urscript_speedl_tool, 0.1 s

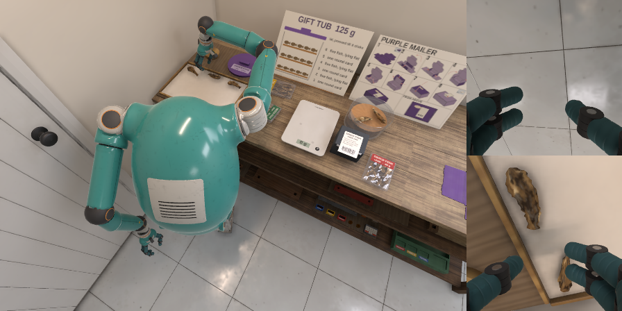R -172 831 1051, -15 98 15, -69 0 -73, 38, tips 0 -28 145, 12 27 147, -12 27 147. L -455 1338 222, 10 95 -31, 64 17 75, 39, tips 0 29 146, 12 -28 146, -12 -28 146. Base. Camera 1678, -2 86 51, 100 3 0

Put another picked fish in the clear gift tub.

speedl(in_tool([-0.172, 0.067, 0.053, 0.00, -0.04, -0.11]), a=5) # right
rq_move(178) # right
set_thumb([0.000, 0.000, 0.000]) # right
set_index([0.000, 0.000, 0.000]) # right
set_middle([0.000, 0.000, 0.000]) # right
speedl(in_tool([0.000, 0.000, 0.000, 0.00, 0.00, 0.00]), a=5) # left
rq_move(174) # left
set_thumb([0.000, 0.000, 0.000]) # left
set_index([0.000, 0.000, 0.000]) # left
set_middle([0.000, 0.000, 0.000]) # left
set_base([0.000, 0.000, 0.00])
